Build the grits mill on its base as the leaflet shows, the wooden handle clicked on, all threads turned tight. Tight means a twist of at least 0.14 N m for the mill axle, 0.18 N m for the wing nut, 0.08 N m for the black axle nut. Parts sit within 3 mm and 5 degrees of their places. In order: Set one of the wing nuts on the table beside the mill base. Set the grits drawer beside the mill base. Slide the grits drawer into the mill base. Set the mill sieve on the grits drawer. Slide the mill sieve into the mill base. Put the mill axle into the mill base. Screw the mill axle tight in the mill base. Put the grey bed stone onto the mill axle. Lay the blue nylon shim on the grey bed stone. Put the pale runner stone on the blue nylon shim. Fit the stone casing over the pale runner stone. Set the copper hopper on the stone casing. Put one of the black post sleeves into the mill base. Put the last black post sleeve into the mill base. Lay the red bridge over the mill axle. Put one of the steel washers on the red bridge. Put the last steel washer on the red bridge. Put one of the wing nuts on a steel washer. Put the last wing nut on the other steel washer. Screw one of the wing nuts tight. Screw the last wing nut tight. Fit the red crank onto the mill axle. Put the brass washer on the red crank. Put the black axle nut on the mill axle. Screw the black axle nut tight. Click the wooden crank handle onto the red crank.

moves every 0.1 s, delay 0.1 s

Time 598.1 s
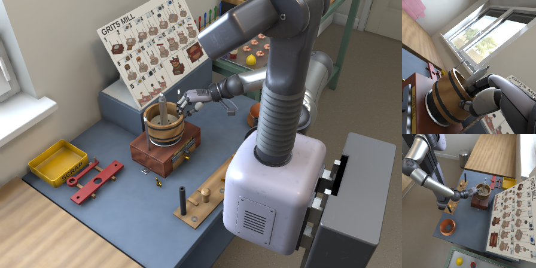C543 R481716506443582491419442488005t513529604i519547605m505547606r492536547e572652478

R500513499
R500511498
R500510498500499500500t501509497i500496498m500495497
R499507498t500503499i500498499m500498499
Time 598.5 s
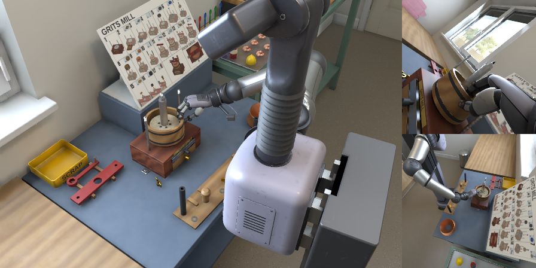C543 R481721506443582491419442488005t513529604i519547605m505547606r492536547e568652480

Rt500499500i500501500m500501500
Rt500498500i499502500m500502500
R499501499t500497500i500504500m500504500
Rt500497500i500505500m500505500
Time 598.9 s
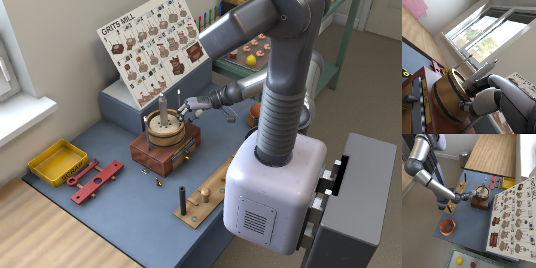C543 R481723506443582491419442487008t512527604i519548605m506548605r492536547e567652481

Rt500496500m500509501r500499504
Rt500498500i501503501m500509501r500498505
Rm500509501r500498506
Rt500501500i501502500m500508501r500499505
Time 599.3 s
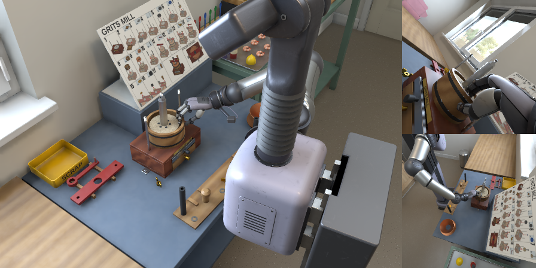C543 R481723506443582491419442487016t512523604i519553605m505551604r492535550e567652481

Rm500507502r500500504
hold
Ri500502500
Ri500502501m500506503
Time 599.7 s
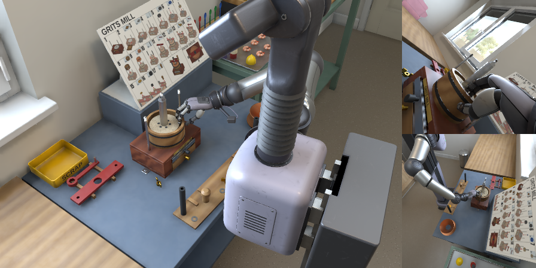C543 R481723506443582491419442487018t512524604i520554605m505554604r492534555e567652481

hold
R497495499
R497488499500500500500
R498480499
R501474499m501500500
R507469500i500499500m500496499
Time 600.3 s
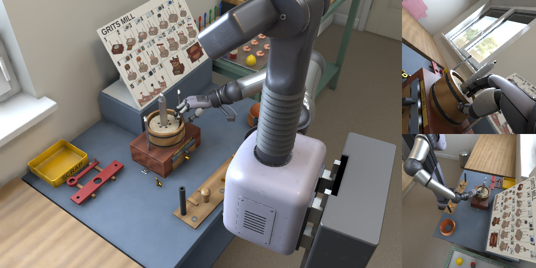C543 R480721506443582491419442487021t512524604i520556606m505560607r492534555e568652480

R514465502m500495499e528497486
R520467504500500497500t500496500i500503500m500501499e527493486
R523475505501498493500e521492488
R524487507502496487500m500503500
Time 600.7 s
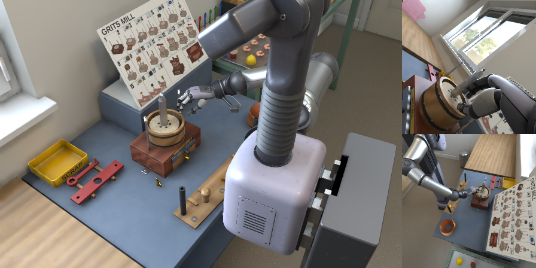C543 R484711506443582491419442488019t512524604i520555606m505556606r492534555e577651476

R525499509504494481500m500501500
R527510513506493474500
R531517515508491468500
R535522516510489463500
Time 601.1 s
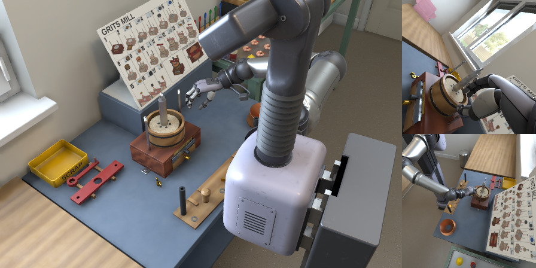C543 R492709509459591491411458481026t512520604i520558606m505559605r492534555e580649474

R540525518512488459500
R542527519515488457500
R544528520517487456500
R544528520519487457500
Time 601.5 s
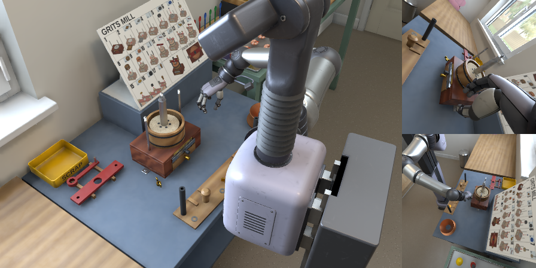C543 R505717514499600499406499467026t512520604i520558606m505559605r492534555e576647476

R545529519520487457500
R544529518522487458500
R544530518523487460500
R542529517523487463500
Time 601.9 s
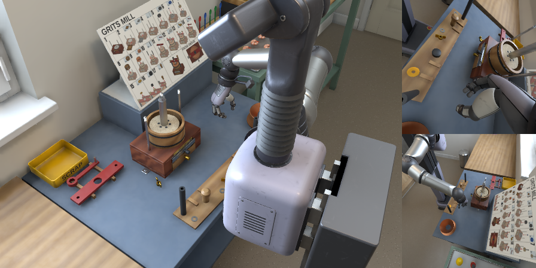C543 R521726521542588522422547459026t512520604i520558606m505559605r492534555e571648479

R539527515522487466500
R535524513520489471500
R529521511517491477500
R523518510513493484500
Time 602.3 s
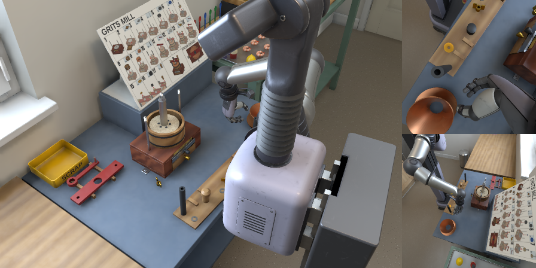C543 R535734527566559547452581466026t512520604i520558606m505559605r492534555e567651481

R517516508508496490500
R512513506
R507508504502499498500
hold
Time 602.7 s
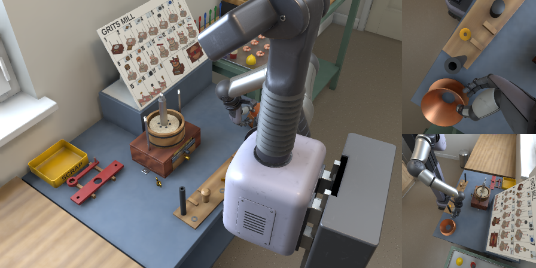C543 R541739531571543556466590473026t512520604i520558606m505559605r492534555e564653481

hold
hold
hold
R502503500499500500500
R505507501
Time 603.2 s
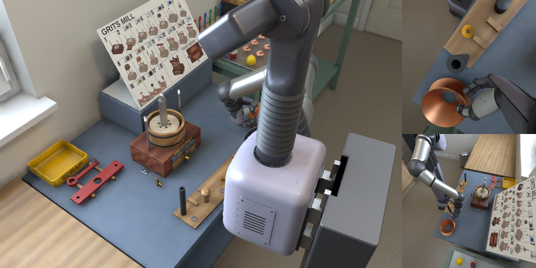C543 R542741531571542557467591474026t512520604i520558606m505559605r492534555e564653482

R507512503
R509513505
R508513506
R507511505
